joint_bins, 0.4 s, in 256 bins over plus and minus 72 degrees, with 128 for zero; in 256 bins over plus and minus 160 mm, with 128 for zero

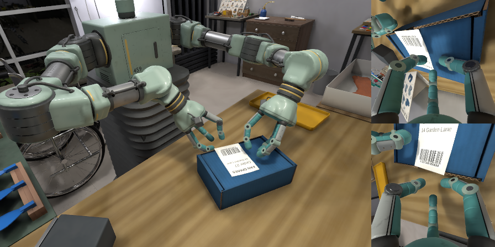R joints 90 40 -97 131 -150 73 42, 481 -53 74, 49 42 -77, -59 -49 -64, 34, tips 0 -25 147, 21 12 147, -22 12 146. L joints 83 13 -74 56 -102 95 91, 607 -22 92, -10 -57 -82, 16 80 -57, 27, tips 0 21 145, 19 -11 147, -19 -11 147. Torso joints 265. Base. Camera 806 -463 485, -61 56 -56, 70 71 -5

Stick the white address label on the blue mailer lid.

128 135 127 123 132 117 123 61 128 128 128 128 128 128 128 128 128 128 128 128 128 128 128 128 69 128 128 128 128 128 128 128 128 128 128 128 128 128
